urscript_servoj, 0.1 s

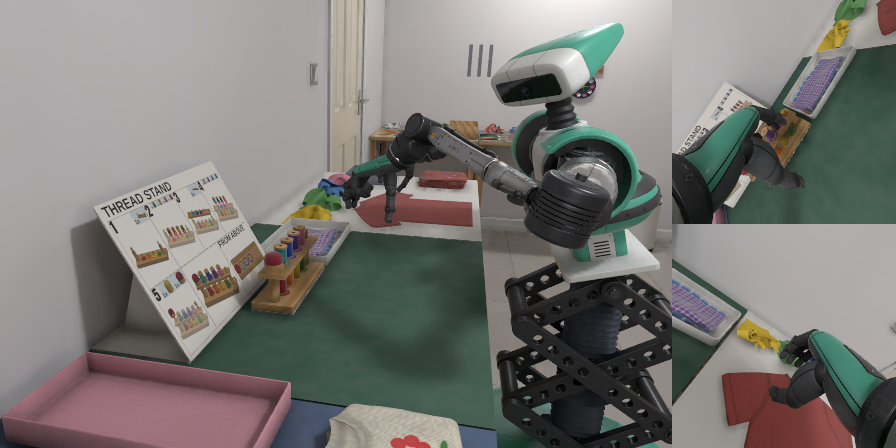R joints 14 52 10 140 29 -74 38, 522 -296 129, 40 -3 -92, 91 -8 40, 47, tips 14 16 124, 21 78 125, 4 78 125, -13 78 122, -28 80 110. L joints 108 80 -76 130 79 -64 24, 504 214 185, 15 2 -99, -87 47 -12, 87, tips 14 4 124, 24 -98 126, 6 -97 125, -10 -40 66, -21 -39 59. Torso joints 135. Base. Camera 331 1307 496, 21 -93 -30, -97 -22 1
servoj([0.2372, 0.9093, 0.1722, 2.4380, 0.5035, -1.2944, 0.6633]) # right
rq_move(130) # right
set_thumb([0.014, 0.016, 0.124]) # right
set_index([0.021, 0.078, 0.125]) # right
set_middle([0.004, 0.078, 0.125]) # right
set_ring([-0.013, 0.078, 0.122]) # right
set_little([-0.028, 0.080, 0.110]) # right
servoj([1.8919, 1.3894, -1.3187, 2.2622, 1.3827, -1.1146, 0.4247]) # left
rq_move(25) # left
set_thumb([0.014, 0.004, 0.124]) # left
set_index([0.024, -0.098, 0.126]) # left
set_middle([0.006, -0.097, 0.125]) # left
set_ring([-0.010, -0.040, 0.066]) # left
set_little([-0.021, -0.039, 0.059]) # left
set_torso([0.135])
set_base([0.000, 0.000, 0.0000])

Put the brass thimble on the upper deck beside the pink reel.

set_thumb([0.015, 0.016, 0.124]) # right
set_ring([-0.012, 0.079, 0.122]) # right
set_little([-0.028, 0.079, 0.110]) # right
servoj([1.8971, 1.4812, -1.2861, 2.3873, 1.4149, -1.1344, 0.4617]) # left
rq_move(0) # left
set_thumb([0.015, 0.011, 0.123]) # left
set_index([0.023, -0.104, 0.125]) # left
set_middle([0.006, -0.104, 0.125]) # left
